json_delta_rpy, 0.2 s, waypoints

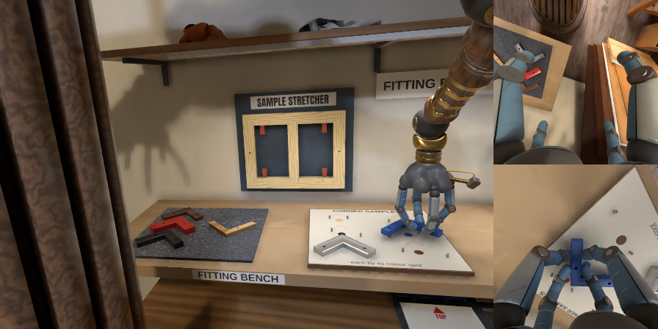R 617 -582 47, 0 -1 -100, -16 99 -1, 29, tips 0 -23 179, 26 2 179, 1 25 178, -24 -1 178. L 384 384 343, 0 0 -100, -95 32 0, 195, tips 0 110 179, 110 0 179, 0 -110 179, -110 0 179. Base. Camera -313 -398 465, 92 31 -25, 31 -95 -7

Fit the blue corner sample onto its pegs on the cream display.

{"right": {"position": {"x": 0.7, "y": -1.0, "z": -9.8}, "rotation": {"roll": 0.4, "pitch": 0.4, "yaw": -0.8}, "grip": 0.07, "thumb": {"thumb_x": 1.0, "thumb_y": 7.8, "thumb_z": -3.4}, "index": {"index_x": -11.9, "index_y": -8.0, "index_z": -6.0}, "middle": {"middle_x": -7.6, "middle_y": -10.9, "middle_z": -4.8}, "ring": {"ring_x": 9.0, "ring_y": 7.0, "ring_z": -4.6}}, "left": {"position": {"x": -0.1, "y": 0.5, "z": -0.1}, "rotation": {"roll": 0.0, "pitch": -0.1, "yaw": 0.3}}, "base": {"forward": -0.3, "left": 0.0, "turn_left": 0.0}}
